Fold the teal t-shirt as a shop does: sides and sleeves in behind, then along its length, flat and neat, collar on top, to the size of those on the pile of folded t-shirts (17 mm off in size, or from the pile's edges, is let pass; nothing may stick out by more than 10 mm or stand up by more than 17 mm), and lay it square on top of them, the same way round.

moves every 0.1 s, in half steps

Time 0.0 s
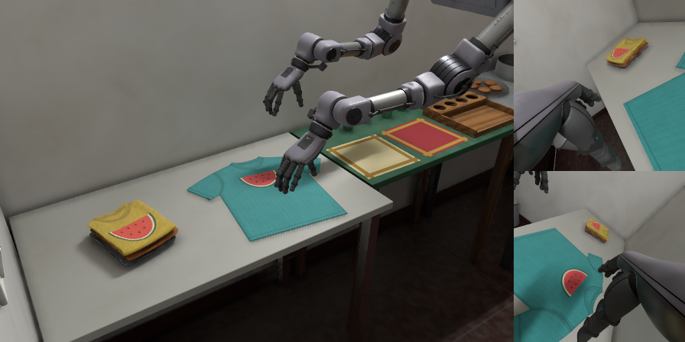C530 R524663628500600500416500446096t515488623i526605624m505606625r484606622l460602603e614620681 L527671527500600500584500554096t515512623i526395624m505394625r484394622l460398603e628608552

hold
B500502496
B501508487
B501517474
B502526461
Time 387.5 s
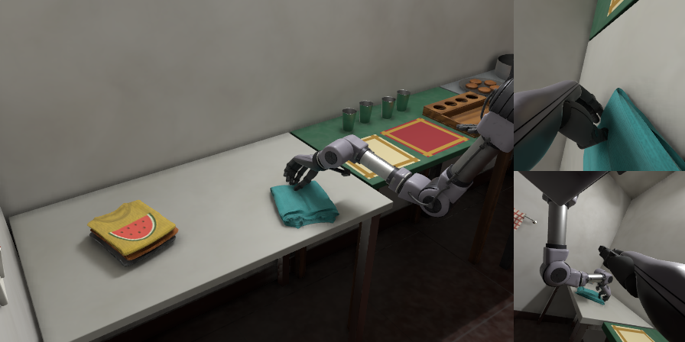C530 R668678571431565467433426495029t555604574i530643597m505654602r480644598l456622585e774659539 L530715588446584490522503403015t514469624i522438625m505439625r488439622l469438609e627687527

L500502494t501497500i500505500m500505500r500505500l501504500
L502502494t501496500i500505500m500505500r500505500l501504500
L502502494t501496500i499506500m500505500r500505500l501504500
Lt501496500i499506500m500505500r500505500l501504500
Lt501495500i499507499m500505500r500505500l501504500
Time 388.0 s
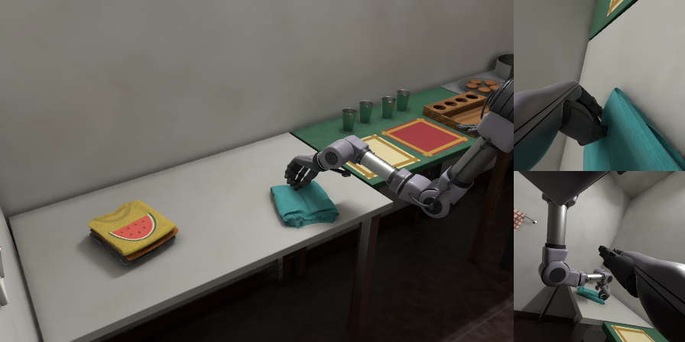C530 R668678571431565467433426495029t555604574i530643597m505654602r480644598l456622585e774659539 L531715587446584490522503403006t514465625i521443626m505446626r489447622l470444609e627687526

Lt501495500i499508499m500506500r500505500l501504500
Lt501494500i499508499m500506500r500505500l501504500
Lt501493499i499508498m500506499r500504500l501505500
Lt501495498i500506498m500503498l501504500
Lt503480493i499514495m500507496
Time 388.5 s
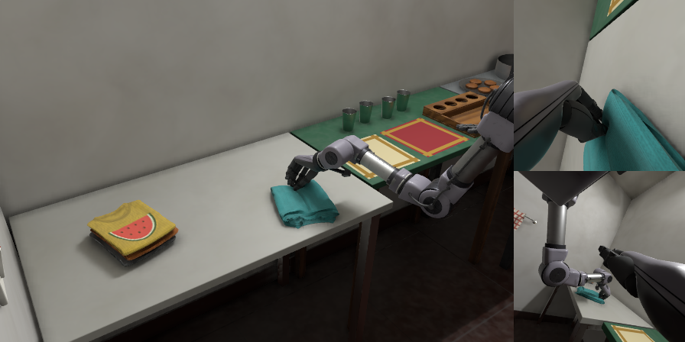C530 R668678571431565467433426495029t555604574i530643597m505654602r480644598l456622585e774659539 L531715587446584490522503403001t514465625i521447626m505450626r489453622l471451609e627687526

Lt505465484i498521491m500511494
Lt507457476i498526487m500514492
Lt507459477m500512493
Lm500508495
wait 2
L500498498
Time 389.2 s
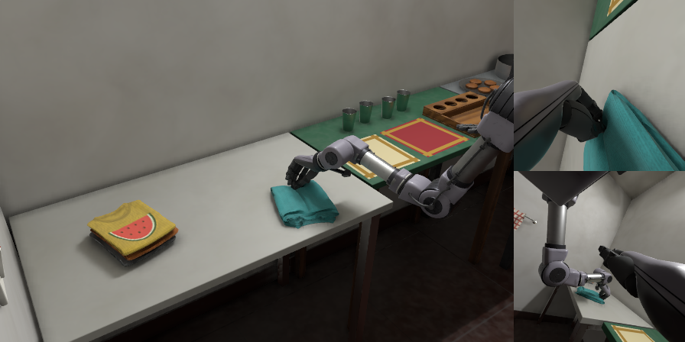C530 R668678571431565467433426495029t555604574i530643597m505654602r480644598l456622585e774659539 L531715587446584490522503403000t513460624i521448626m505455624r489453622l472451609e627687526

L500492498
L500488498
L500486498
L500482498
L500480498
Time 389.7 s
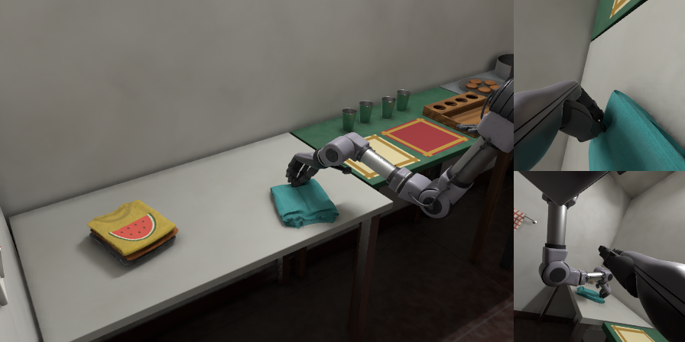C530 R668678571431565467433426495029t555604574i530643597m505654602r480644598l456622585e774659539 L531712586446584490522503403000t513460624i521448626m505455624r489453622l472451609e627687526

L500480498
L500482498
L500482498
L500484498
L500486498
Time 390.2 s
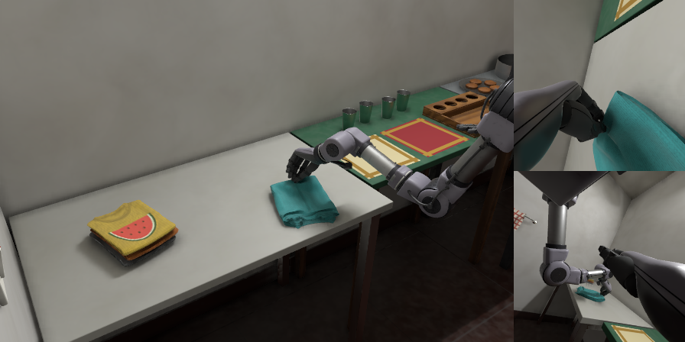C530 R668678571431565467433426495029t555604574i530643597m505654602r480644598l456622585e774659539 L531707586446584490522503403000t513460624i521448626m505455624r489453622l472451609e626687527

L502488498
hold
L500498500
hold
hold
L500494498
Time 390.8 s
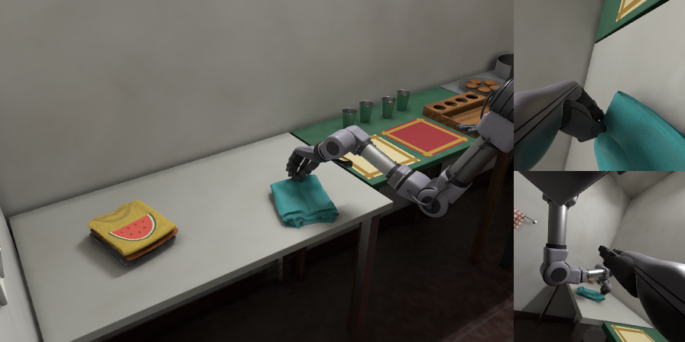C530 R668678571431565467433426495029t555604574i530643597m505654602r480644598l456622585e774659539 L531706586446584490522503403000t513460624i521448626m505455624r489453622l472451609e626687527

L502488496502500500500
L502482496
L502480496
L500478496502500500500
L500478494
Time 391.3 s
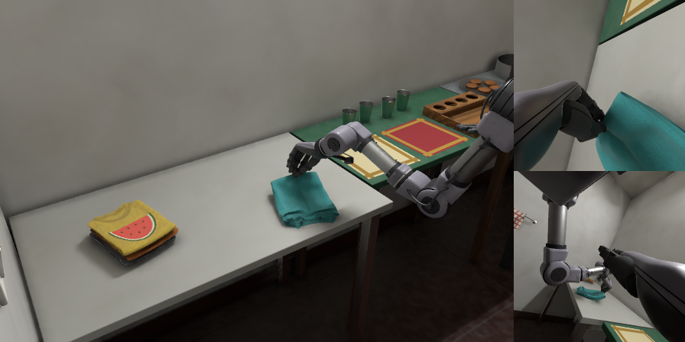C530 R668678571431565467433426495029t555604574i530643597m505654602r480644598l456622585e774659539 L531701584446584492522505403000t513460624i521448626m505455624r489453622l472451609e625687526

L501476492
L501476492502500500500
L502474494
L501474492502500500500
L501472490
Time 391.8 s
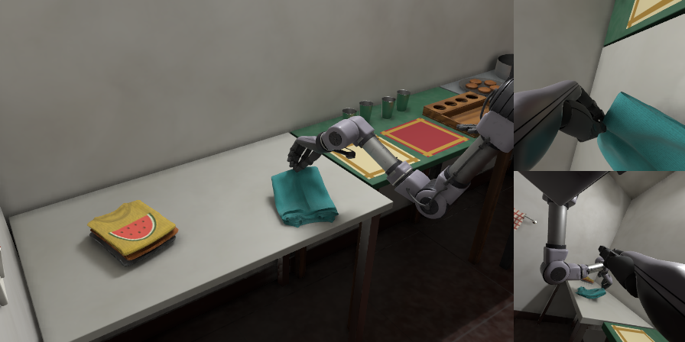C530 R668678571431565467433426495029t555604574i530643597m505654602r480644598l456622585e774659539 L532695582446584493522506403000t513460624i521448626m505455624r489453622l472451609e624687525

L503472490502500500500
L503472490
L503472488502500500500
L503472488502500502500
L503472486502500502500
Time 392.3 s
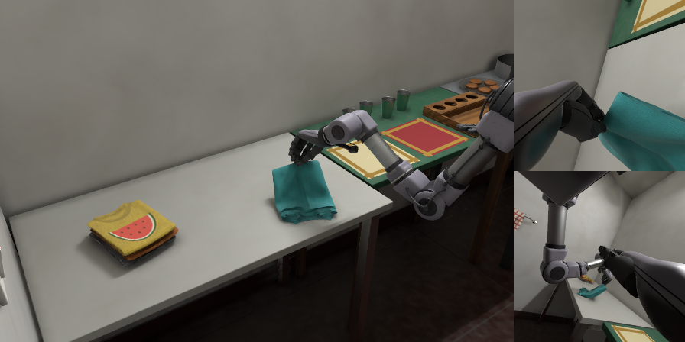C530 R668678571431565467433426495029t555604574i530643597m505654602r480644598l456622585e774659539 L532687579445583495522508403000t513460624i521448626m505455624r489453622l472451609e622687523

L503472486502500500500
L503472486
L503470486502500500500
L503474484502500500500
L503474484502500500500
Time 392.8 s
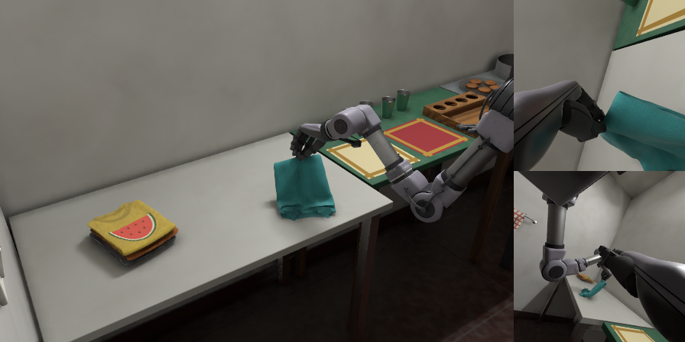C530 R668678571431565467433426495029t555604574i530643597m505654602r480644598l456622585e774659539 L533680575445584496522510403000t513460624i521448626m505455624r489453622l472451609e619686519

L503474484502500500500
L503474486
L503476486502500500500
L501478486
L501480484502500500500
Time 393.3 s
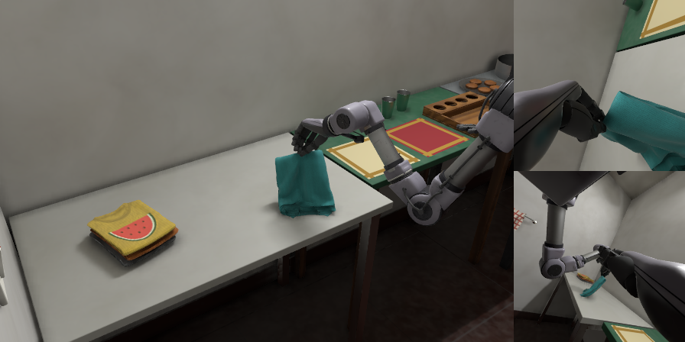C530 R668678571431565467433426495029t555604574i530643597m505654602r480644598l456622585e774659539 L534674572445583497522511403000t513460624i521448626m505455624r489453622l472451609e616686515

L503480484
L503480486502500502500
L501482488
L501484488502500500500
L501484488
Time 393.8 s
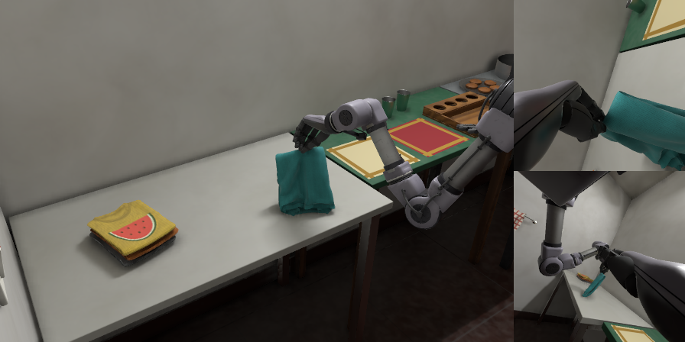C530 R668678571431565467433426495029t555604574i530643597m505654602r480644598l456622585e774659539 L535669568444583499522513403000t513460624i521448626m505455624r489453622l472451609e613685510

L501486490502500500500
L500492494
hold
hold
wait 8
L500488498
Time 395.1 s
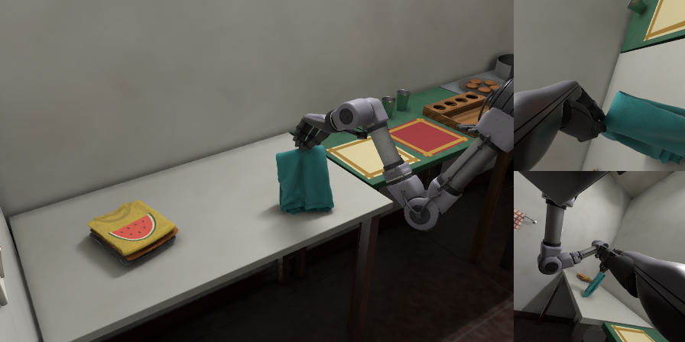C530 R668678571431565467433426495029t555604574i530643597m505654602r480644598l456622585e774659539 L535668567444583499522514403000t513460624i521448626m505455624r489453622l472451609e611684508

L500476496
L500468494502500502500
L498468494
L496468494504500500500
L493468492
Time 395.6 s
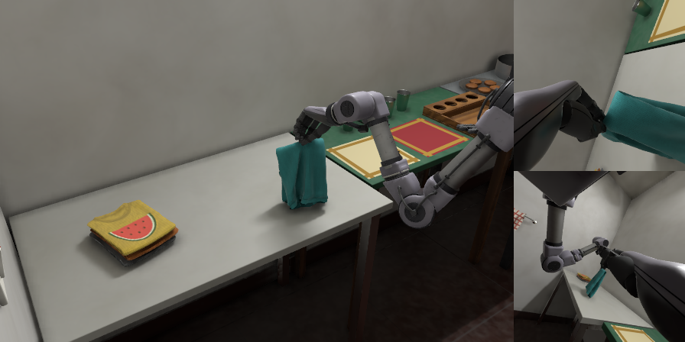C530 R668678571431565467433426495029t555604574i530643597m505654602r480644598l456622585e774659539 L534661566444583501522516404000t513460624i521448626m505455624r489453622l472451609e606682507

L491468493502500500500
L489470493502500500500
L488472493504498500500
L483476489
L479476487502498502500
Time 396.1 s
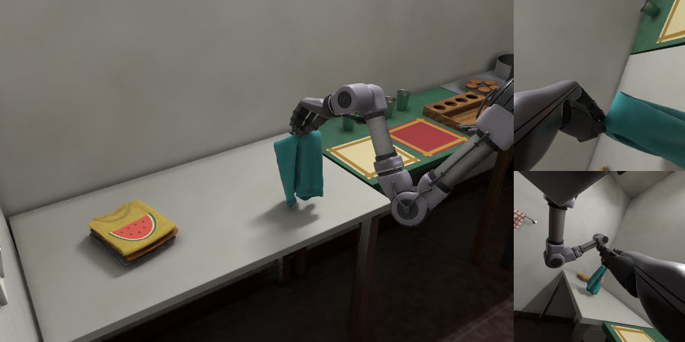C530 R668678571431565467433426495029t555604574i530643597m505654602r480644598l456622585e774659539 L531653564444583502523518404000t513460624i521448626m505455624r489453622l472451609e599677503

L473474486502496502500
L467474484
L463476482502496502500
L461478481504496502500
L459478479
